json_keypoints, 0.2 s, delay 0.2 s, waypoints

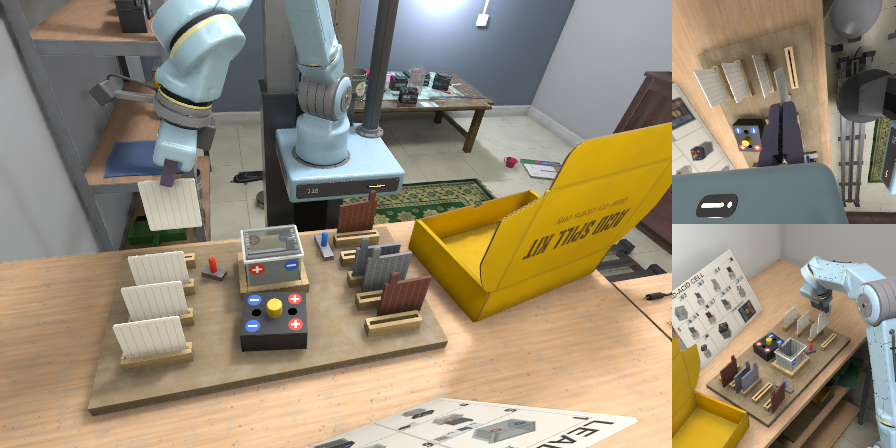R 508 -335 207, 3 -34 -94, -100 0 -4, 2. Camera 1003 -245 513, -74 24 -63, 25 97 8
{"arm": {"points": [503.6, -293.5, 319.9, 518.4, -334.8, 207.7, 496.8, -334.8, 206.9]}}

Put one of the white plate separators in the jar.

{"arm": {"points": [543.3, -203.4, 357.5, 556.8, -244.8, 245.2, 536.8, -244.7, 244.6]}}
